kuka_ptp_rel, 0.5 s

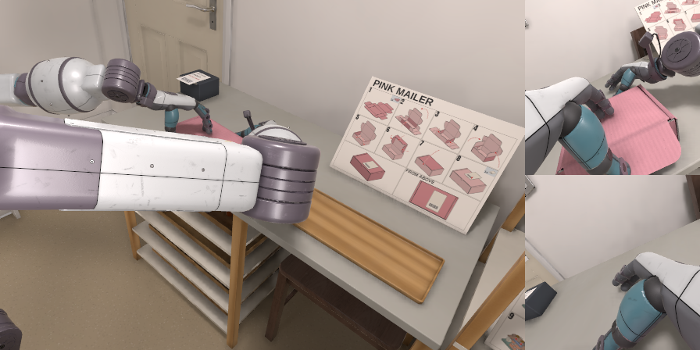R joints 102 32 -106 74 132 7 25, 928 -3 36, 15 87 -47, 98 -18 0, 112, tips 21 -8 153, 30 124 155, 5 124 155. L joints 70 38 -56 118 20 -70 63, 720 37 85, 18 -22 -96, -98 8 -20, 91, tips 21 -4 153, 30 -113 155, 6 -117 154. Torso joints 418. Base. Camera 135 -665 641, 64 47 -60, 64 -76 9

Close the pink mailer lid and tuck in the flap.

R: PTP_REL {A1 0.03, A2 0.03, A3 -0.04, A4 0.07, A5 0.02, A6 0.04, A7 -0.01}
R: GRIP(112.4)
L: PTP_REL {A1 1.43, A2 0.85, A3 1.48, A4 3.29, A5 -0.51, A6 -0.73, A7 0.87}
L: GRIP(87.1)
L: SET_middle({middle_x 0.9, middle_y -4.9, middle_z 0.1})
